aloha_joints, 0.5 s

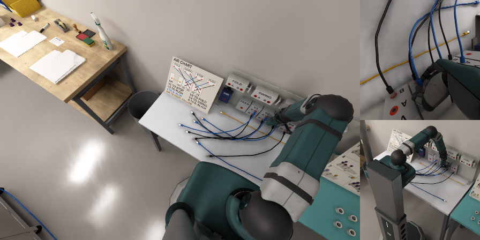R joints 9 72 80 6 -119, 664 -129 949, 47 -61 -64, -3 72 -70, 1, tips 19 36 106, 19 59 108, 6 45 63. Torso joints 915. Base. Camera -6 204 1846, 38 22 -90, 50 -86 0
[0.151, 1.263, 1.402, 0.112, -2.068, 0.01, 0.019, 0.036, 0.106, 0.019, 0.059, 0.108, 0.006, 0.045, 0.063, 0.915, 0.000, 0.000, 0.000]

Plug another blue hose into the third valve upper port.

[0.150, 1.271, 1.368, 0.135, -2.067, 0.00, 0.021, 0.050, 0.099, 0.021, 0.045, 0.099, 0.006, 0.045, 0.062, 0.915, 0.000, 0.000, 0.000]
